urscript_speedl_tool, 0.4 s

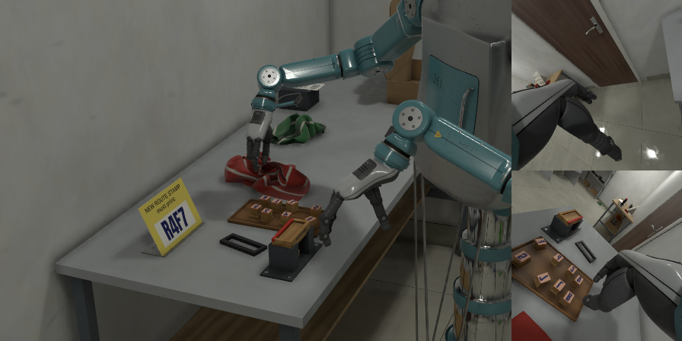R -26 852 2069, 0 100 0, -45 0 -90, 20, tips 15 23 125, 15 71 125, 6 43 74. L 146 697 1359, 0 100 0, 95 0 31, 96, tips 15 12 123, 21 -106 124, 4 -106 125. Base. Camera 984, -2 39 92, 100 5 0

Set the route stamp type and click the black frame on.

speedl(in_tool([0.004, 0.004, 0.102, 0.00, 0.00, 0.00]), a=5) # right
rq_move(202) # right
set_thumb([0.000, 0.000, 0.000]) # right
set_index([0.000, 0.000, 0.000]) # right
set_middle([0.000, 0.000, 0.000]) # right
speedl(in_tool([0.000, 0.000, 0.000, 0.00, 0.00, 0.00]), a=5) # left
rq_move(0) # left
set_thumb([0.000, 0.000, 0.000]) # left
set_index([0.000, 0.000, 0.000]) # left
set_middle([0.000, 0.000, 0.000]) # left
set_base([0.000, 0.000, 0.000])
